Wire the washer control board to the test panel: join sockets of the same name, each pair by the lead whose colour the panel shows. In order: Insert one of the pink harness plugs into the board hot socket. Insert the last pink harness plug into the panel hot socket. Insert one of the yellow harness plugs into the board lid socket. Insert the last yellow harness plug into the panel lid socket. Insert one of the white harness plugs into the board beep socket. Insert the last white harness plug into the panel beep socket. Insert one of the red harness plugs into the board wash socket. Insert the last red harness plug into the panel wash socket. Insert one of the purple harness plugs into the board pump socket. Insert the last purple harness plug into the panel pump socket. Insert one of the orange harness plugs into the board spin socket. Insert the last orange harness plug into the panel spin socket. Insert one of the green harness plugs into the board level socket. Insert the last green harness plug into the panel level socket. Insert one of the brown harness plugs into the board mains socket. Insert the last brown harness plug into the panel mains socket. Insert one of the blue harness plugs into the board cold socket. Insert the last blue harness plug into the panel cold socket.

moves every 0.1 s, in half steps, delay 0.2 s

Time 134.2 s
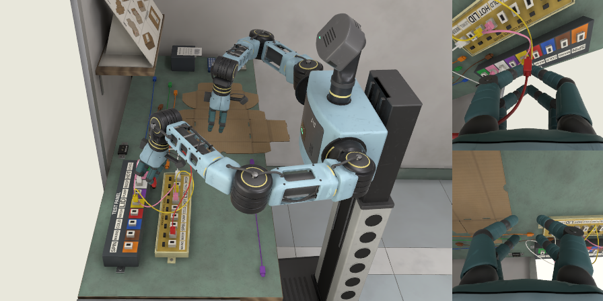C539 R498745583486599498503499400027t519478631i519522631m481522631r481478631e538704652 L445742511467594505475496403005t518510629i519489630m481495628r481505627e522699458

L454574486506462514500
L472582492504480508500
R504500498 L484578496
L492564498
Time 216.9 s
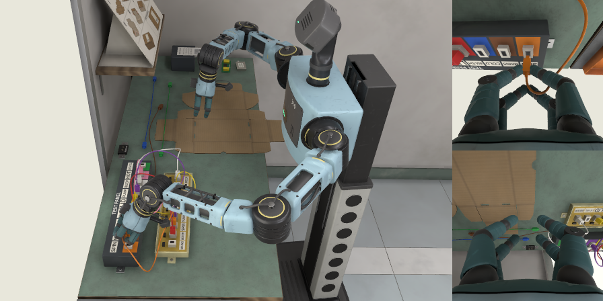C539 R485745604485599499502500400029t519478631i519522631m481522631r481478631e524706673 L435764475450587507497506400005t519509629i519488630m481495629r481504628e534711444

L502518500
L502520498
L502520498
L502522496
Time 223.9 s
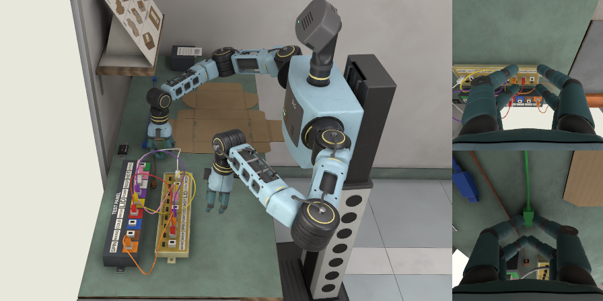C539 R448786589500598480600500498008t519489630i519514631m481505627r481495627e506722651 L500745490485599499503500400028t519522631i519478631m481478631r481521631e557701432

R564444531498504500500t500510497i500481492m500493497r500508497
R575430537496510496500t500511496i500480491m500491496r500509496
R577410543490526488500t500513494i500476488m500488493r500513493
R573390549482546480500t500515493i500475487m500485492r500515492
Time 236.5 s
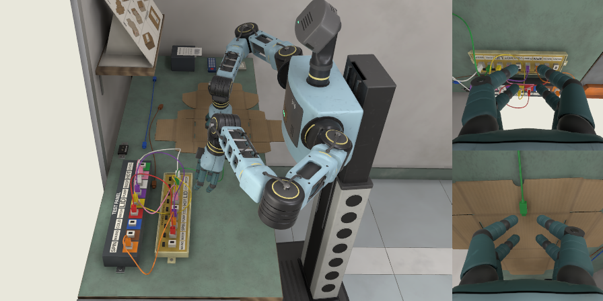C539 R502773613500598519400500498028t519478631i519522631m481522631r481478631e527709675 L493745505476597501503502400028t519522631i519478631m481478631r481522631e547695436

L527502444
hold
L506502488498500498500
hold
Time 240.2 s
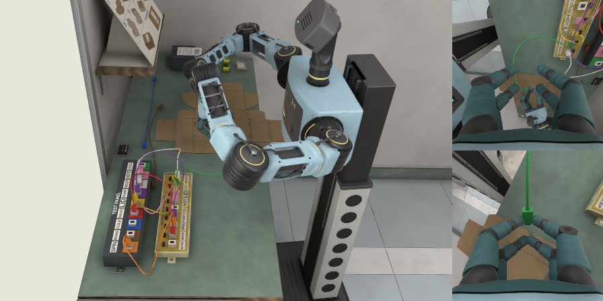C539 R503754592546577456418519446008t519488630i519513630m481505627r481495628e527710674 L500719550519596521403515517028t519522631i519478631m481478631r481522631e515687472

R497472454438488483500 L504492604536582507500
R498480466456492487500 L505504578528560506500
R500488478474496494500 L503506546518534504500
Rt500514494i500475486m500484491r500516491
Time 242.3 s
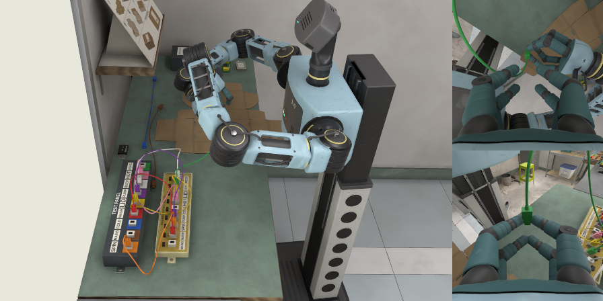C539 R503746581560542433426500433010t519487630i519513630m481506628r481494628e524714672 L502718575530591530433498574016t519517629i519485630m481484629r481516630e509694489

L534586524t500504502
L524568518r500509503
L516548514t500497501i500502502m500501502r500498502
L510528508i500504500r500496500
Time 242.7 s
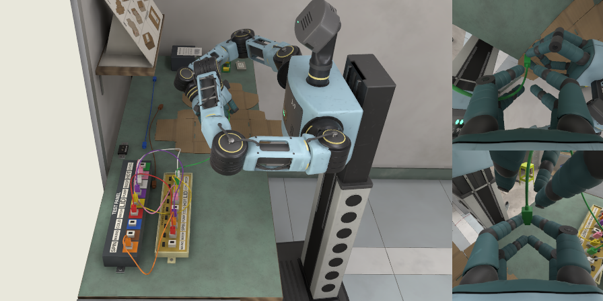C539 R503746581560542433426500433010t519487630i519513630m481506628r481494628e524714672 L507732579526591532434493575019t519518631i519483630m481484630r481516630e509700488

L508514502t500495500i500505500r500495500
Lt500494500i500506500m500505500r500495500
L504504498t500495499i500507498m500507498r500493498
Lt500486494i500521490m500521490r500480490
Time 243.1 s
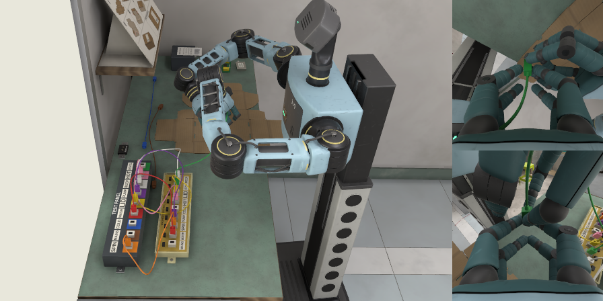C539 R503746581560542433426500433010t519487630i519513630m481506628r481494628e524714672 L508737580526591532434493575012t519514631i519486631m481486631r481513631e508701489

Rt500506498i500489496m500495498r500505498 Lt500481489i500528483m500527483r500473483
Rt500502499i500496498m500498499r500502499 Lt500484491i500525486m500520488r500480488
R500500502t500499500i500501500m500501500r500499500 Lt500484492r500482490
R492494512t500497500i500503500m500503500r500497500 Lt500482491i500528484m500522487r500478487
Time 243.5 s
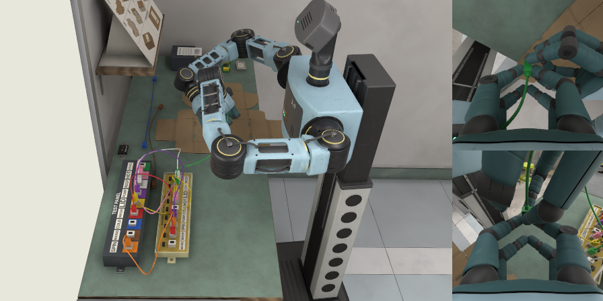C539 R503746581560542433426500433010t519487631i519513631m481506628r481494628e524714672 L508737580526591532434493574006t519511630i519489630m481495628r481505628e508702489

R480486524500498502500t500495500i500505500m500505500r500495500 Lt500479489i500531480m500525484r500475484
R463480539504496510500t500493500i500506500m500509501r500491501 Li500532480
R451476551508492520500i500506500m500511502r500489502 L500502498t500476487i500536475m500530479r500471479
R445480557511486538500m500510502r500490502 L488502496496488500500t500470481i500542465m500536469r500465470
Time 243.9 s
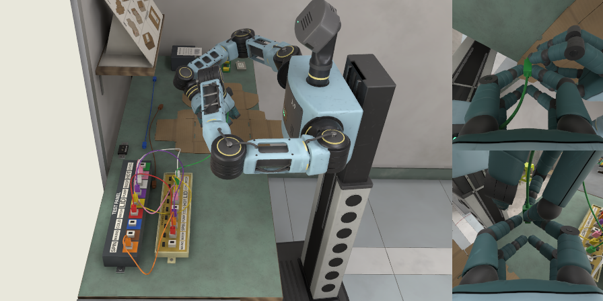C539 R501745583561542433426500433016t519484631i519516631m481509628r481491628e524714672 L508737580526591532434493574006t519511630i519489630m481495628r481505628e508702489

R445486557517478554500m500507502 L472502492490472500500t500470480i500543464m500537468r500464468
R447494555521474566500r500496501 L444502485482446500500t500470480i500543463
R449500551523470572500 L420502479474422502500m500537467r500464468e502458502
R449502549525468574500 L398504473470400502500e502452508
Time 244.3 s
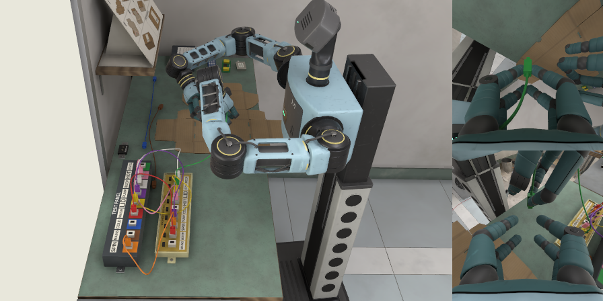C539 R492742593555559441433489427027t519478631i519522631m481520631r481480630e523710672 L506737580524592531428495569005t519510630i519489630m481495628r481504628e508700489

R451504549527466574500m500501500 L386504470470388504500e502452516
R451504549531464570500 L380504470474382506500e504454518
R451504549535460569500r500499500 L378504470480378508500
R451504547539458565500 L378506468486376510500
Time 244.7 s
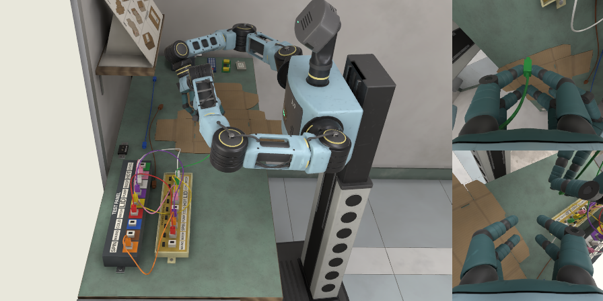C539 R483743602535584458454476415028t519478631i519522631m481521631r481479631e523707672 L489738576509596525403503523005t519510630i519489630m481495628r481504628e509693490

R453506547541456563500 L376510468492376514500
R455506543541458559500 L376512468498376516500
R459506541539462555500 L376516468502376520500e501486536
R468504534531468542500 L378516468508376522500
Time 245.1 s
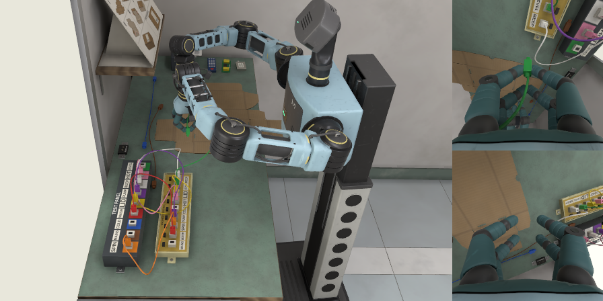C539 R474744610509598482482484403028t519478631i519522631m481522631r481478631e524705673 L469739571490598516409498458005t519510630i519489630m481495628r481504628e509690494

R478504524524476532500 L378518470514378526500
R488502514 L384522470518386528500
L394530472520396528500
R500502500502498504500 L414548479518420524500
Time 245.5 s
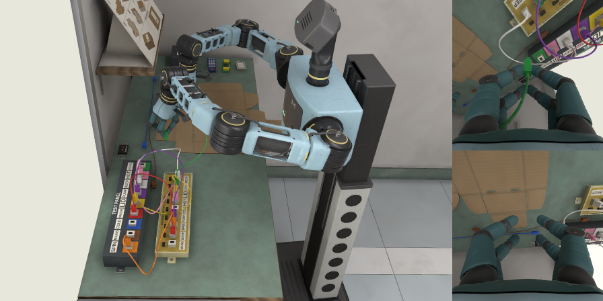C539 R469745616488599498501498400028t519478631i519522631m481522631r481478631e525704674 L449741566471596507456493410005t519510630i519489630m481495628r481504628e509690501

L438564485514444518500
L460580491508468510500e502540532
R502500498 L476584496
L488574498
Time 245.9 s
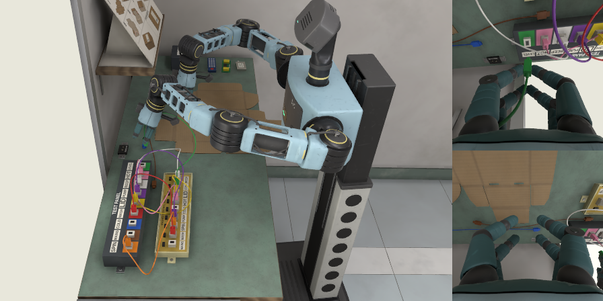C539 R468745616485599499503500400028t519478631i519522631m481522631r481478631e525704674 L435748563459591500499499400005t519510630i519489630m481495628r481504628e509695506

L496558498
L500536498
hold
hold
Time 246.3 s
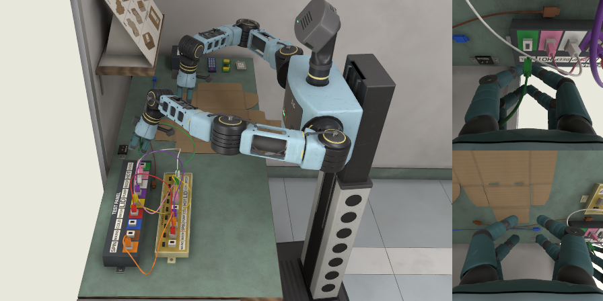C539 R468745616485599499503500400028t519478631i519522631m481522631r481478631e525704674 L432760563458591499503500400005t519510630i519489630m481495628r481504628e509700509

hold
hold
hold
hold
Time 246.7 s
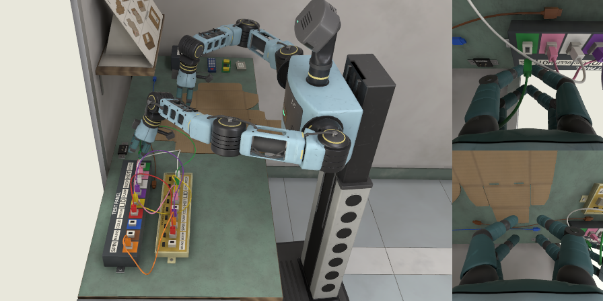C539 R468745616485599499503500400028t519478631i519522631m481522631r481478631e525704674 L432761563458591499503500400005t519510630i519489630m481495628r481504628e509701509

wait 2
L496498500504502502500
L490496502508502502500
L486498504508502502500
L488504504
L492516504
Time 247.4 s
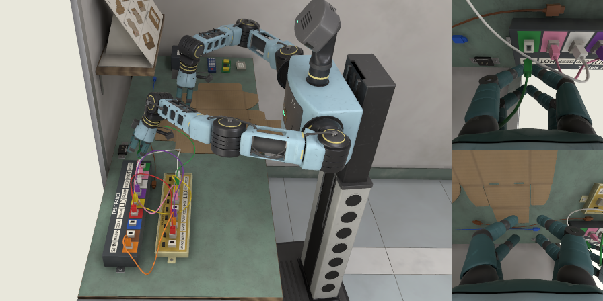C539 R468745616485599499503500400028t519478631i519522631m481522631r481478631e525704674 L430760563457590502502503400005t519510630i519489630m481495628r481504628e509701509

L498526500
L502532500
L504530498
L508522496
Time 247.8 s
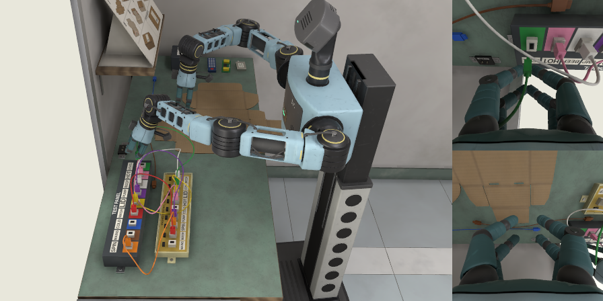C539 R468745616485599499503500400028t519478631i519522631m481522631r481478631e525704674 L429764564457590503502504400005t519510630i519489630m481495628r481504628e509704511

L516514492
L522508490
L524502488
hold
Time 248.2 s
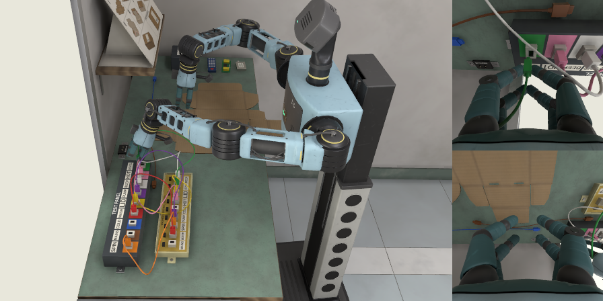C539 R468745616485599499503500400028t519478631i519522631m481522631r481478631e525704674 L431766564457590503502504400005t519510630i519489630m481495628r481504628e509704509

L508500496
L502504498
L502508498
L502510498
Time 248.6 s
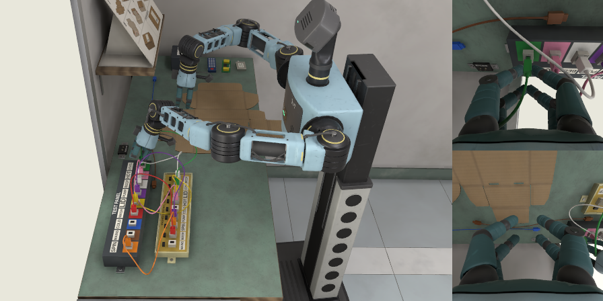C539 R468745616485599499503500400028t519478631i519522631m481522631r481478631e525704674 L432767563457590503502504400005t519510630i519489630m481495628r481504628e508704507

L502512498
L502512498
hold
hold
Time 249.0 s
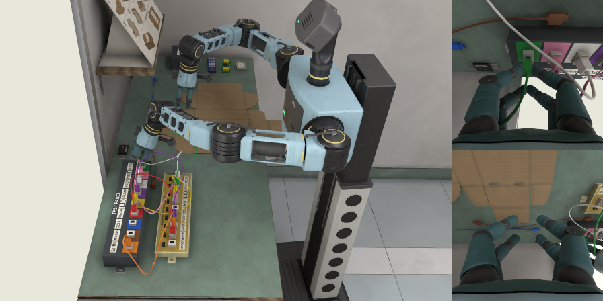C539 R468745616485599499503500400028t519478631i519522631m481522631r481478631e525704674 L432767563457590503502504400005t519510629i519489630m481495628r481504628e508704507

L500514496
L500516496
L500520496
L500520496
hold
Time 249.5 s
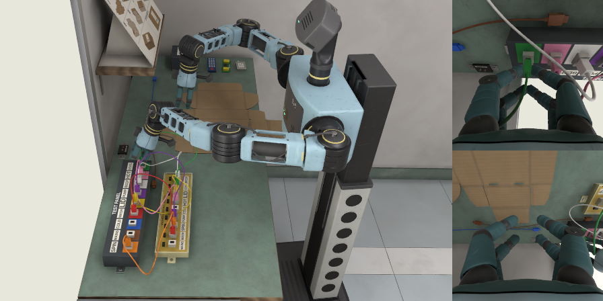C539 R468745616485599499503500400028t519478631i519522631m481522631r481478631e525704674 L432768563457590503501504400005t519510629i519489630m481495628r481504628e509705507

hold
hold
hold
hold
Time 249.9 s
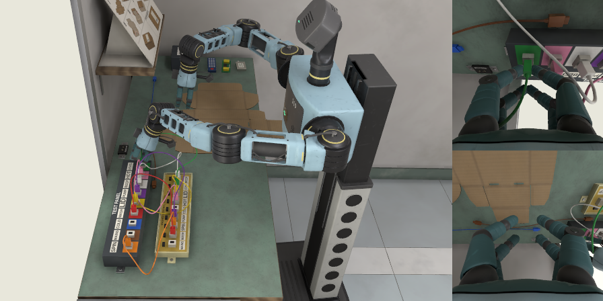C539 R468745616485599499503500400028t519478631i519522631m481522631r481478631e525704674 L432769563457590503501504400005t519510629i519489630m481495628r481504628e509705507

L500522496
L500532494
L500534494
L500530496500500500500
L500518496
L500506498
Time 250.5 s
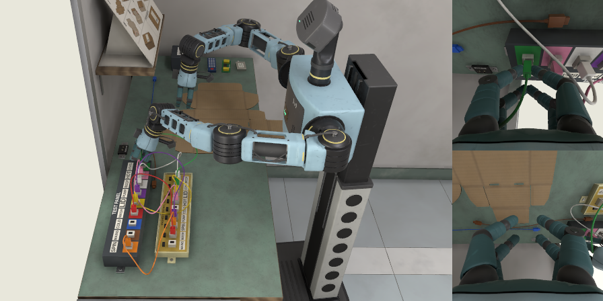C539 R469745616485599499503500400028t519478631i519522631m481522631r481478631e525704674 L433769563457590503501504400004t518509629i519489630m481495628r481504628e509706507

L500504498
hold
L500506498
hold
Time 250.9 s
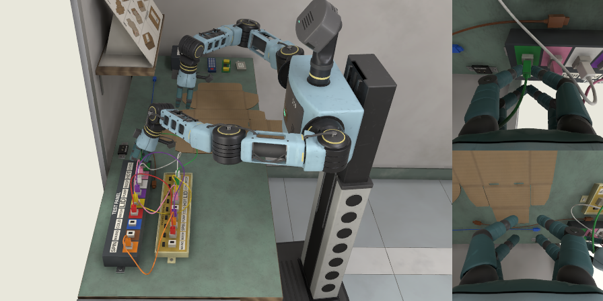C539 R468745616485599499503500400028t519478631i519522631m481522631r481478631e525704674 L432769563458591503501504400005t518509629i519489630m481495628r481504628e509706507

hold
hold
R502510514504512498500t500499500i500501500m500501500r500499500 L500508498i500544464m500536468
R502518534506530498500 Lt500479489i500535476m500528480r500473480
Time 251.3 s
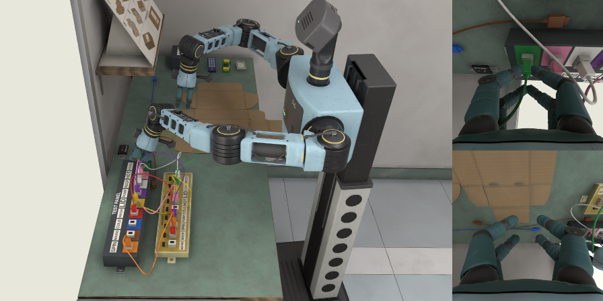C539 R468745616485599499503500400028t519478631i519522631m481522631r481478631e525704674 L432769563457590503501504400005t518509629i519489630m481495628r481504628e509706507

R501534568510558496500 L502500498t500495498i500514493m500507496r500494496e500490502
R499546596514582494500 L508490498t500507502i500496500m500489502r500511503
R498558620518602496500 L518468496t500509502i500493501m500487503r500513503
R502564634524614498500 L532442494t500510502i500492501m500487503r500513503
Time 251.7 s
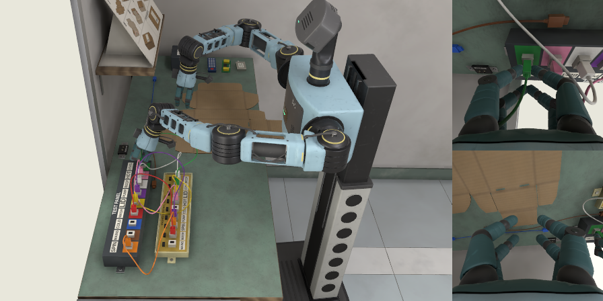C539 R468749625488599507478504402029t519477631i519523631m481523631r481477631e528705675 L433769563457590503501504400008t518511629i519487630m481493629r481506628e508705507

R504566640528618504500 L546410493t500509501i500491501m500489502r500511502
R504568644532620508500 L556392493t500505500i500494500
R504568644536620515500e510504504 L560384485t500502500i500497500m500496500r500504500e507426448
R502568646538618521500 L560388471500500498500e511428442
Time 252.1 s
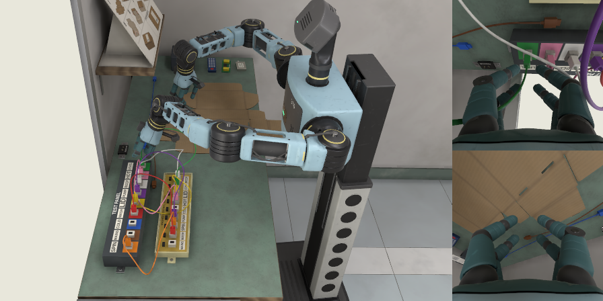C539 R468759647498597524425515435029t519477631i519523631m481523631r481477631e532706677 L438757562457590503501504400028t518522631i519478631m481480631r481520631e508697500

R500568642542614527500 L555410437500500494500e517440420
R496566636542606529500 L551440401498500492500e523458398
R484562614538588527500 L544468365498500490500e532476378
R469556588532568522500 L538490341498500488500e542490367
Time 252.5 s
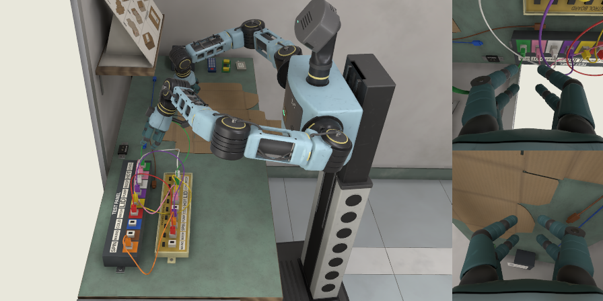C539 R467770671509591541401512495029t519477631i519523631m481523631r481477631e532708677 L447742555458591503501504400029t518523631i519478631m481478631r481522631e510687487

R451548553522542514500 L535502326498500488500e552498367
R442540525512522508500 L535508320498498486500
R446532507 L535510318498498486500
R458522499502502504500 L535510318498498486500
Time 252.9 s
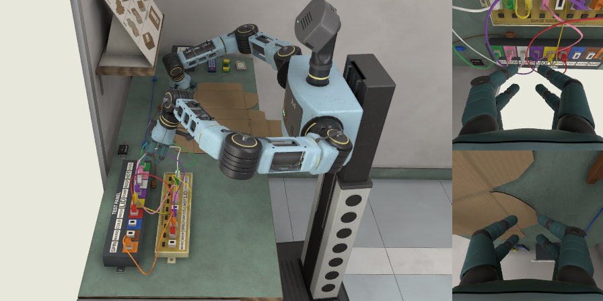C539 R461778682515585550404502527029t519477631i519523631m481523631r481477631e525712673 L452741529463593503501503400029t518523631i519478631m481478631r481522631e518686466

R474514496 L535510318498500488500
L535510320498500488500e585516411
R496502498 L535512318498500486500e585516423
L535512318496500486500e583514435
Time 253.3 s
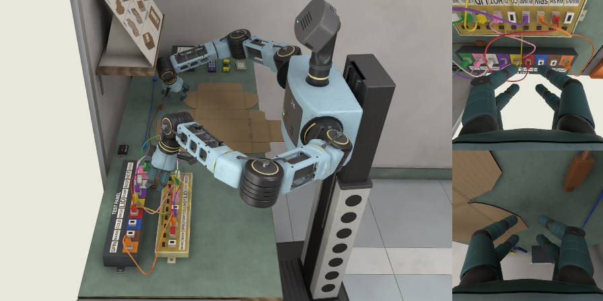C539 R456781682515585550404501528029t519477631i519523631m481523631r481477631e520714669 L457742501469595502502503400029t518523631i519478631m481478631r481522631e531689448

L535512318496500486500e579516445
L535510318496500488500
L535510318498500488500
L535510320498500488500
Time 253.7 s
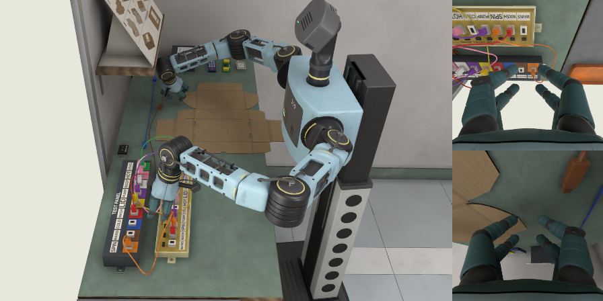C539 R455781682515585550404500528029t519477631i519523631m481523631r481477631e520714669 L461743476475597501502502400029t518523631i519478631m481478631r481522631e541691440

L533510324498498488500
L530510336498498490500
L526510364496498492500
L521508398496500494500e510498496
